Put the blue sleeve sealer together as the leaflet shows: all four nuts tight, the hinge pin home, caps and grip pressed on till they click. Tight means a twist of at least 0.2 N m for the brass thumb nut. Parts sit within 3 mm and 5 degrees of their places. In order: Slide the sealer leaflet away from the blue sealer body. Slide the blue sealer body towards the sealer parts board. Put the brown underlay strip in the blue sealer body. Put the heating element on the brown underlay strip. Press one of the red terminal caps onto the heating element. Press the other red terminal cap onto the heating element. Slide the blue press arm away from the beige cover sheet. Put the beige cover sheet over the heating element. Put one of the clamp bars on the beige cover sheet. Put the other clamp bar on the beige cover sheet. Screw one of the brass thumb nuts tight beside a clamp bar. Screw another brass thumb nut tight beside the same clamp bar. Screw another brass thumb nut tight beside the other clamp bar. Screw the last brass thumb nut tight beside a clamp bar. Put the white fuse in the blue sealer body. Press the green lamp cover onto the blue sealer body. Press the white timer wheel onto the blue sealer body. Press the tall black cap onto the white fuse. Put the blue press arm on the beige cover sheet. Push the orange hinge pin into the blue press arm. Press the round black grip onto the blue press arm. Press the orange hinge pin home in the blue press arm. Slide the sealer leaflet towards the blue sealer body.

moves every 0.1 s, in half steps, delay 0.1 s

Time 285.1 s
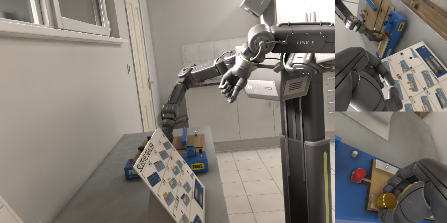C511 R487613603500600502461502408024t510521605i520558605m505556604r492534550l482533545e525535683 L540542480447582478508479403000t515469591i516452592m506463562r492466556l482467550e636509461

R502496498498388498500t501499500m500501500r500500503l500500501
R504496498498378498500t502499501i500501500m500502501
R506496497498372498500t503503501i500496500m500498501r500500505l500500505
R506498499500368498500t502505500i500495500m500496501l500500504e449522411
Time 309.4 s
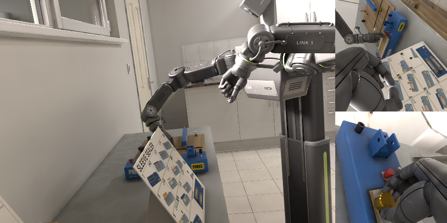C511 R487612602500600500562500421014t508526604i521553605m504551604r492535547l482535543e513533667 L540542481447582478508479403000t515469591i516452592m506463562r492466556l482467550e636509461

R502496498500536502500
R502496498500536502500t510525490
R502496500500536502500
R502496500500536500500t512525490m499493497e510488519
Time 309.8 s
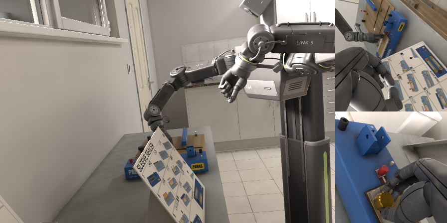C511 R487613602500600501544500410013t508526603i521553605m505551603r492536547l482535543e515532671 L540542481447582478508479403000t515469591i516452592m506463562r492466556l482467550e636509461

R502496500500536500500
R502496500500536500500t515524490
R502496498500532502500
R502496498500524502500
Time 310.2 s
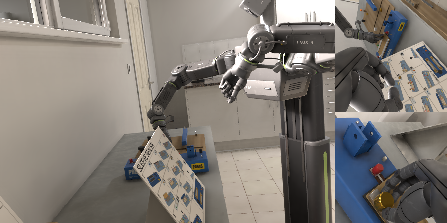C511 R487613602501600501525500403012t506527603i522553605m505550603r492536547l482535543e517531674 L540542481447582478508479403000t515469591i516452592m506463562r492466556l482467550e636509461

R504496500500518502500t516523490m500496498
R508496501500514500500t514522491i497486495m501500500
R508496501500512500500t514522491m500501500
R508496499500512500500
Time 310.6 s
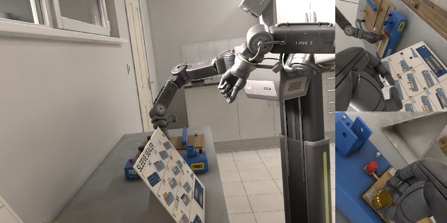C511 R486613602500600500512500401010t509527603i521553605m505547602r492536547l482535543e518530676 L540542481447582478508479403000t515469591i516452592m506463562r492466556l482467550e636510461

R508496499500516500500
R510496499500524500500
R510496499500524500500t515520492m500498500
hold
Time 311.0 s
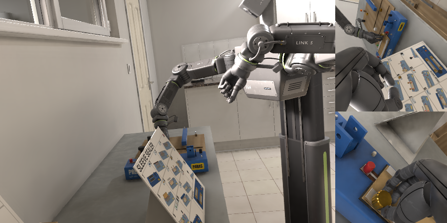C511 R486613602500600500503500400010t508528603i521553605m504548602r492536547l482535543e519529677 L540542481447582478508479403000t515469591i516452592m506463562r492466556l482467550e636510461

R510496499
hold
Rm500499499
Rt513518493i497487495
R512496499500494500500t507508498i498494498
